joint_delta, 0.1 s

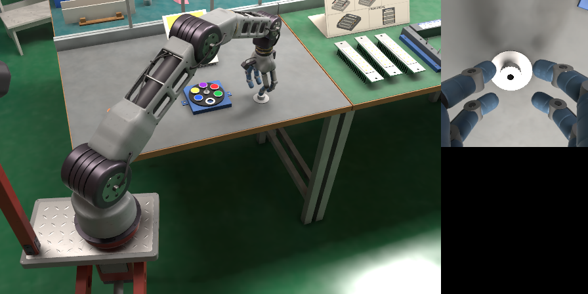R joints 41 59 57 0 65 -74, 850 -489 56, 0 0 -100, 84 53 0, 34, tips 18 -25 147, 18 25 146, -18 26 146, -18 -25 147. Torso joints 366. Base. Camera -435 -231 1084, 69 -6 -72, -8 -100 1

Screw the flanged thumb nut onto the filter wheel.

R504510485501500451499i500500500m500500500r500500500 B500500500
